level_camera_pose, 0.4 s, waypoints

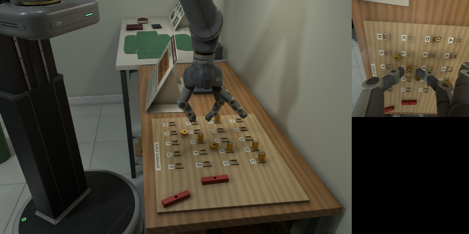R 80 458 752, 1 100 0, 100 -1 10, 28, tips 0 -27 176, 30 123 159, 0 24 178, -30 125 157. Base. Camera 1372, 0 53 85, 100 0 0
R520614438501600500600499510028t500500500i500500500m500500500r500500500 B500500500

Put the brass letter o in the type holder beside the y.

R519620432500600500600500510027i500502498
